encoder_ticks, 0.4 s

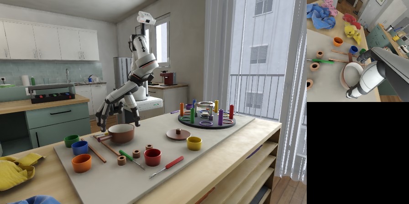R joints 24 39 78 -63 78 82, 618 -391 86, 0 1 -100, -34 -94 0, 126, tips 21 -6 177, 34 140 178, 9 143 178, -14 57 94, -30 56 84. Torso joints 511. Base. Camera 1232 -634 315, -81 55 -20, 57 82 -3
2321,2493,2936,1334,2936,2977,126,21,-6,177,34,140,178,9,143,178,-14,57,94,-30,56,84,511,0,0,2048

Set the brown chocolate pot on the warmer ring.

2321,2507,2940,1334,2921,2998,108,21,-2,177,34,132,178,9,130,178,-14,57,93,-30,56,84,511,0,0,2048
